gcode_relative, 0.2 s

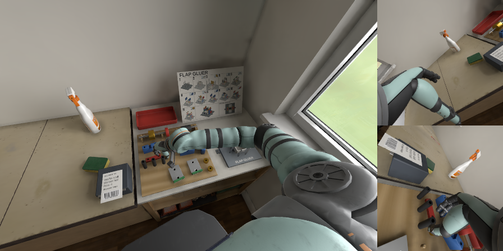R 444 -99 795, 0 0 -100, 82 57 0, 32, tips 13 17 105, 18 62 105, 3 62 105. L 338 396 1030, -1 0 -100, -100 0 1, 81, tips 13 10 103, 18 -89 104, 3 -90 105. Base. Head -27 44. Camera 119 -37 1386, 56 -33 -76, -46 -89 5

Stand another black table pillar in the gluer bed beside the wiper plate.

T1 G91 G1 X0.0 Y-1.1 Z-0.5 A0.0 B0.0 C0.0 S31.8
